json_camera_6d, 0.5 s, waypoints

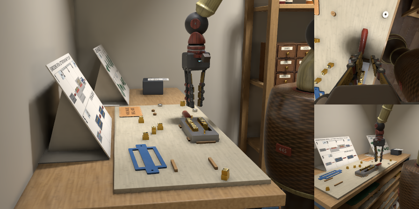R 140 -11 1248, 1 98 21, 93 -8 35, 27. Base. Camera 1197, -1 -97 -22
{"arm": {"position": [0.140, -0.011, 1.248], "rotation": [-0.356, -0.192, 0.915, 0.934, -0.080, 0.347], "gripper": 0.027}, "base": [0.000, 0.000, 0.000]}

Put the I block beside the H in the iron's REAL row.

{"arm": {"position": [0.121, -0.053, 1.436], "rotation": [-0.629, -0.163, 0.760, 0.777, -0.144, 0.612], "gripper": 0.026}, "base": [0.000, 0.000, 0.000]}
